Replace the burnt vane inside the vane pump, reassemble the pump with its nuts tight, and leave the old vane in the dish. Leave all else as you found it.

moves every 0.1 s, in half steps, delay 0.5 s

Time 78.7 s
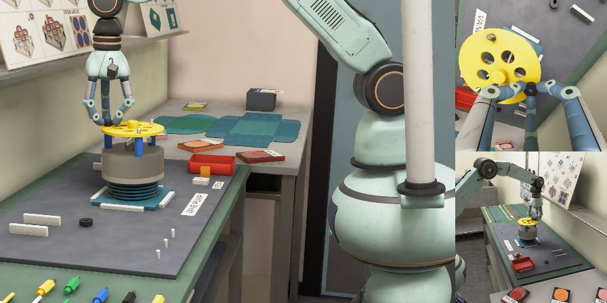C513 R437564591500600500401500513019t500482646i515510646m486508646e520478596

R500500500500388500500
R502498499501386502500
R501500502503386501500
R501500502502388499500
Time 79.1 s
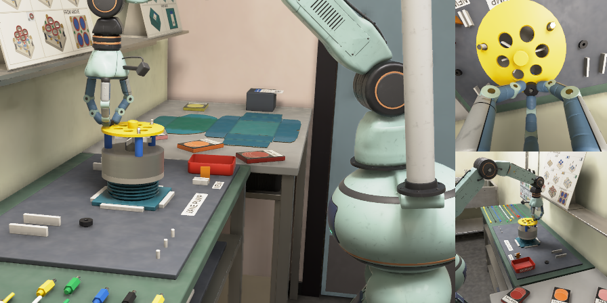C513 R437564591500600500433500426019t500482646i515510646m486508646e520478596

R501498502502386499500
R501500502500386500500
R501500502500388500500
R499498503502388499500
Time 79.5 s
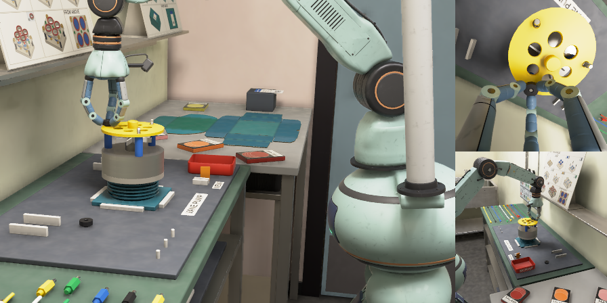C513 R437564591500600500500500400019t500482646i516509646m486509646e520478596

R499500503502396499500
R499500503500436500500
R499500503501476502500
hold
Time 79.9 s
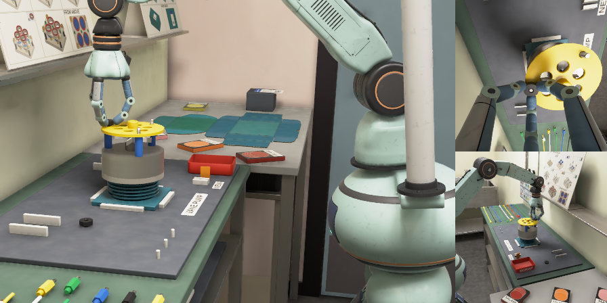C513 R437564591500600500576500435019t500482646i516509646m486509646e520478596

hold
Rt500511495i488490493m513492493
R499500503500504500500t500504499i496496498m505497498
R499500503500510500500t500499500i501500500m499500500
